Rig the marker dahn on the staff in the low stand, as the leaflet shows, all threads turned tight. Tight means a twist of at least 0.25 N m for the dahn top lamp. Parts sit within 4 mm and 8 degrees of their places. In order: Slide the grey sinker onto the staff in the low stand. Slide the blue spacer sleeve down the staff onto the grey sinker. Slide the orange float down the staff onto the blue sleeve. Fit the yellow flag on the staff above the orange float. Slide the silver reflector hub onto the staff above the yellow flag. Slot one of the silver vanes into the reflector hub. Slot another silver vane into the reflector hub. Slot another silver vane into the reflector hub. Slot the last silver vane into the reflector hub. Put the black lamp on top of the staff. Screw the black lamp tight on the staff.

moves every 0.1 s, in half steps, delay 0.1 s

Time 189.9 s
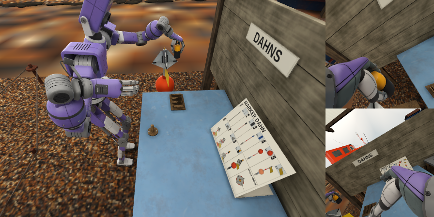C544 R459590383524547585596500473096t515488623i521606624m504606625r487607622e403638365 L523632547502600500403502475041t514483624i523426626m506427625r490456556e450625583

L451450584498486501500e448454561
L445454583500486500500e440454560
L435462581500486500500e430462557
L431478571498488501500e419460555
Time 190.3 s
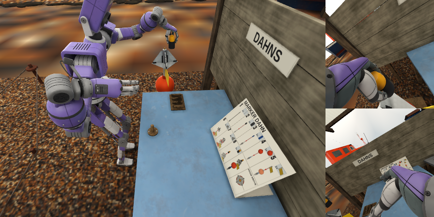C544 R459590383524547585596500473096t515488623i521606624m504606625r487607622e403638365 L513623562502600499406502466041t514482624i523426626m506427625r490456556e441618592

L439496558498490501500e416464548
L452514543500492500500e424474535
L474528525501494502500
L488530511
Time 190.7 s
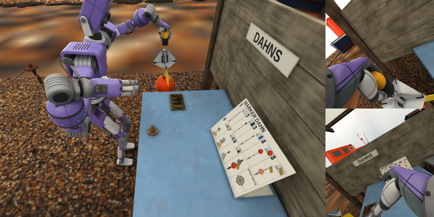C544 R459590383524547585596500473096t515488623i521606624m504606625r487607622e403638365 L501624574502600499409501459041t513482624i523426626m506427625r490456556e422611603

L497518502t505461487i498523493
hold
L500500500
hold
hold
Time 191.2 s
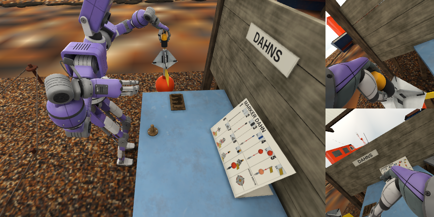C544 R459590383524547585596500473096t515488623i521606624m504606625r487607622e403638365 L500627574501600499409501459041t514483624i524426625m506427625r490456556e420611604

L502506496
L502512493501500502500
L502510493
hold
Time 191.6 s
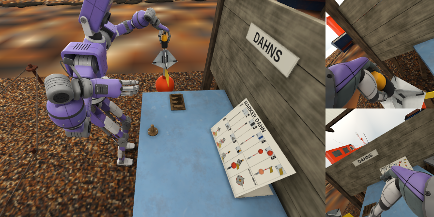C544 R459590383524547585596500473096t515488623i521606624m504606625r487607622e403638365 L501629573501600500409500459041t514483624i524426625m506427625r490456556e421612603

hold
hold
L500502500t506460487
L500504500
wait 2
